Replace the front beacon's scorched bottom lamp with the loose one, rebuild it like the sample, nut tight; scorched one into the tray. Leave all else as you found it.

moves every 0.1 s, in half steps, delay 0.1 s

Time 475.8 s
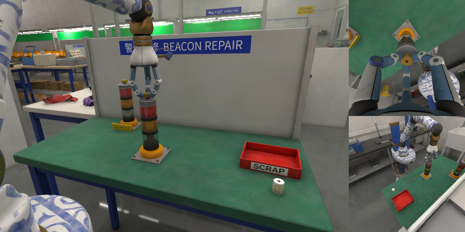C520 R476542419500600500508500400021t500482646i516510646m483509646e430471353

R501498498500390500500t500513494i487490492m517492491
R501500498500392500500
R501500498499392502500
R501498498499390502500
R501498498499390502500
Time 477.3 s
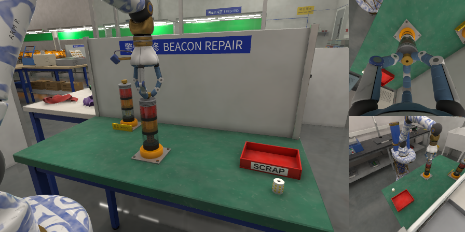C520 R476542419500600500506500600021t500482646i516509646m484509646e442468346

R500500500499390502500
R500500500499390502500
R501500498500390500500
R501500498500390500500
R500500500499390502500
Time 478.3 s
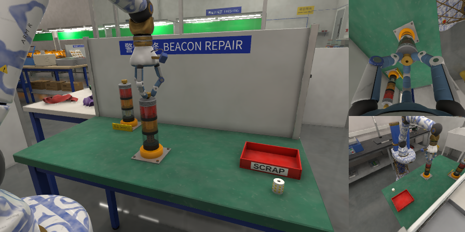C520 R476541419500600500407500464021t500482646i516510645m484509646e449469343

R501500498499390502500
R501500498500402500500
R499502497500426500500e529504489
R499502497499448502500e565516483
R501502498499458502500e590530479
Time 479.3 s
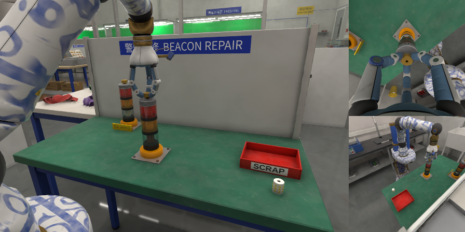C520 R476541419500600500486500401021t500482646i516509645m484509646e470476338

R501500498t500507497i493494497m509496496
R501500498500504500500t500503499i497498499m504498499
R501500498500510500500t500499500i500500499m500499500
R500500500498536499500i501501500m499500500
R500500500498568499500t500499499m498501499
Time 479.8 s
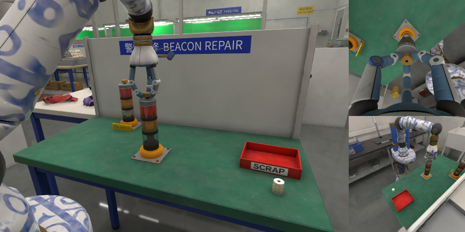C520 R476541419500600500479500402023t500480647i518509646m483510647e470476338

R500500500500592500500t500498499i502502500m498501499
R501500498501606498500
R500500500501610498500
R500500500500610500500t500499500i500501500
R500498500500610500500m499500500
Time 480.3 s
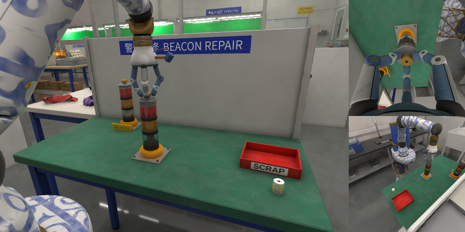C520 R476541419500600500412500453028t500478646i519511646m481511646e464473339

R500498500500612500500t500499500i501500500
R499500502501610498500t500499501m499501501
R500500500500610500500i501500501
R500500500500608500500
R500498500500608500500e488496503
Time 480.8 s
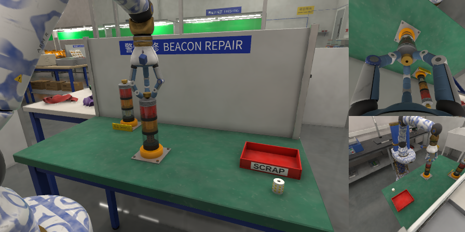C520 R476541419500600500413499549031t500476647i520511646m480512647e458471340

R500500500498612499500
R501500498498612499500
R500500500501608498500
R500498500501608498500
R500498500500610500500
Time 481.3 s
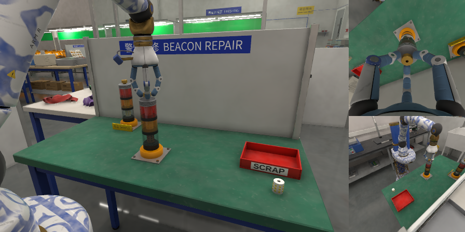C520 R476541419500600500494500600031t500476647i520512647m479512647e454470341

R500500500500610500500
R500500500501610498500
R500500500501610498500
R500500500501612498500
R500500500500610500500
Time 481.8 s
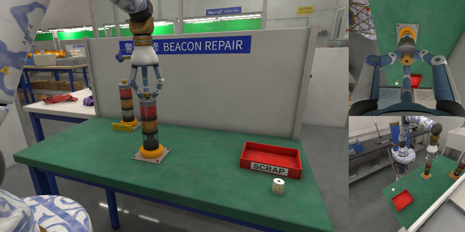C520 R476541419500600500582500558031t500476647i520512647m479512647e450469343

R500498500500608500500
R500500500501610498500
R500500500501610498500
R500500500501610498500e492498503
R500498500501610498500
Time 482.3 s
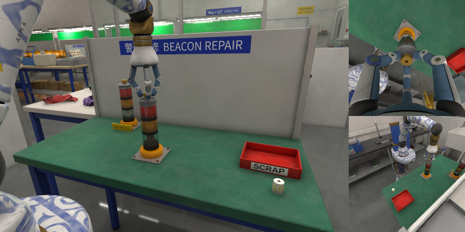C520 R476541419500600500589500454031t500476647i520512647m479512647e446469345

R501498498500610500500
R498500499500610500500
R500500500501610498500
R500500500501610498500
R500498500501606498500
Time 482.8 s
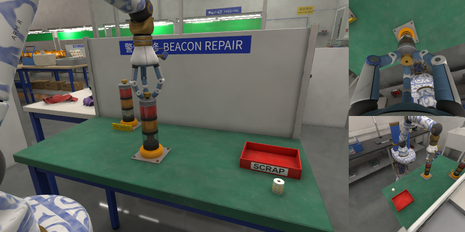C520 R476541419500600500509500400031t500476647i520512647m479512647e442468346

R500500500500584500500
R500502500500558500500e479504513
R501502498498544499500e449510530
R498500499498540499500e425520545
R497496501501534498500e428524543
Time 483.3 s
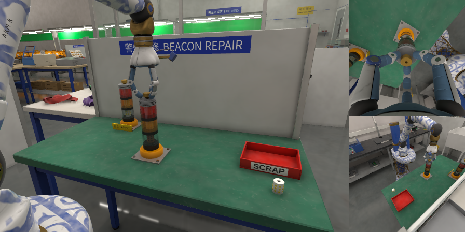C520 R476542419499600499457499410031t500476647i520512647m480512647e436469349

R502494501501520498500
hold
hold
hold
Rt500505500i496498500m504497500
Rt500506500i495497500m505497500
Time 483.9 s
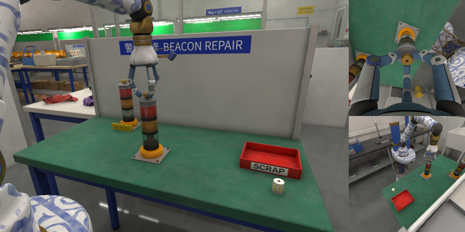C520 R476541419500600500446500416031t500476647i520512647m480512647e427473355

Rt500506500
Rt500501500i495497500m505497500
Rt500505498i494497497m506497497
Rt500510495i488493493m512493493
Rt500515493i483490490m517490490
hold
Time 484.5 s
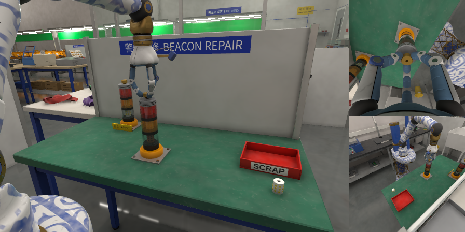C520 R476541419500600500447500415022t500481647i516509647m484509647e427473355

R501498498500484500500t500513494
R501498498500448500500
R500498500500416500500
R500498500499398502500
R500498500499392502500
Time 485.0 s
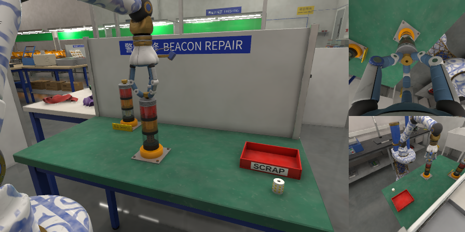C520 R476541419500600500486500401020t500482647i516509646m484509647e430471353

R501500498499390502500
R501498498500390500500
R501498498499390502500
R501500498499390502500
R501500498499388502500e510496493
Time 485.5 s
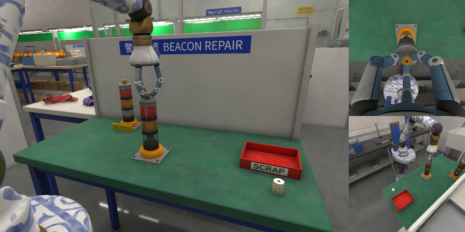C520 R476541419500600500568500427020t500482647i516509646m484509646e433470350

R501498498499388502500
R501500498499390502500
R501500498499390502500
R501500498499390502500
R501500498499390502500
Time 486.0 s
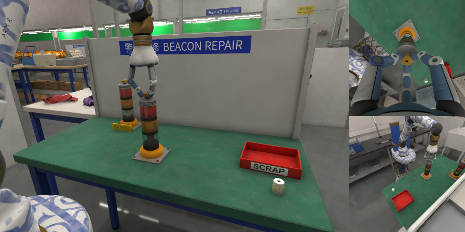C520 R476541419500600500598500519020t500482647i516509646m484509646e437469349

R501500498499390502500
R501500498499390502500
R503500499500390500500i485490491m516492491
R501500498500392500500
R501500498499390502500
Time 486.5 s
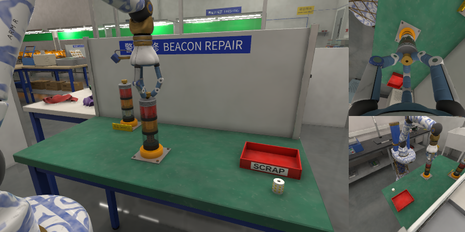C520 R476541419500600500537500593020t500482647i516509646m484509646e441468346

R500500500499390502500
R500500500499388502500
R500500500500390500500
R501500498500390500500
R501498498500390500500
